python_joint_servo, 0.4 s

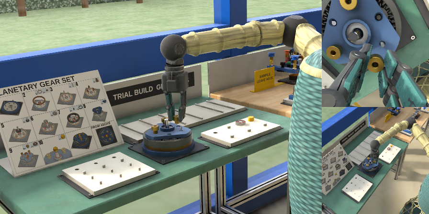R joints 109 46 80 112 -77 -88 -47, 681 -154 139, 0 0 -100, -93 -37 0, 23. Torso joints 559. Camera -224 1076 615, 59 -75 -28, -79 -61 -6
arm.servo_j([1.898, 0.803, 1.391, 1.947, -1.341, -1.539, -0.825])
arm.gripper.move(0.023)
torso.move(0.559)

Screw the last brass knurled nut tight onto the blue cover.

arm.servo_j([1.873, 0.842, 1.398, 1.962, -1.368, -1.542, -1.035])
arm.gripper.move(0.013)
torso.move(0.560)
